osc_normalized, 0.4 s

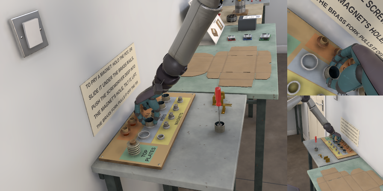R 681 29 27, 0 0 -100, 100 9 0, 26, tips 15 25 124, 24 65 126, 6 66 125, -10 43 56, -22 42 51. Base. Camera 242 772 554, 46 -77 -44, -88 -44 -15

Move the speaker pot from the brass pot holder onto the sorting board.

[0.000, 0.000, 0.000, 0.000, 0.000, 0.000, 0.46, -0.002, -0.072, 0.013, 0.007, 0.042, 0.009, 0.001, 0.033, 0.010, 0.000, 0.000, 0.000, 0.000, 0.000, 0.000, 0.000, 0.000, 0.000]
